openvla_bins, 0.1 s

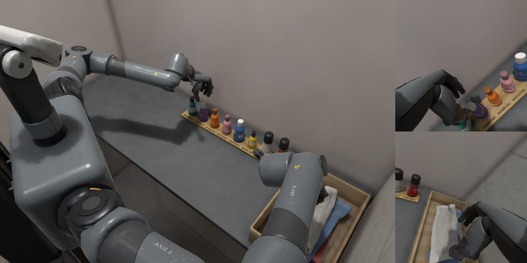R 276 181 818, 4 71 71, 93 -28 22, 58, tips 17 9 124, 27 84 125, 6 84 125, -16 84 121. L 20 -149 1230, 4 69 72, -73 51 -45, 35, tips 17 -21 124, 26 -73 125, 6 -73 125, -15 -72 121. Base. Camera 933, -4 -69 -72

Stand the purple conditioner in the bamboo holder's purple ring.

128 128 128 128 128 128 154 128 128 128 128 128 128 128 128 128 128 128 128 125 125 126 128 128 128 94 128 128 128 128 128 128 128 128 128 128 128 128 128 128 128
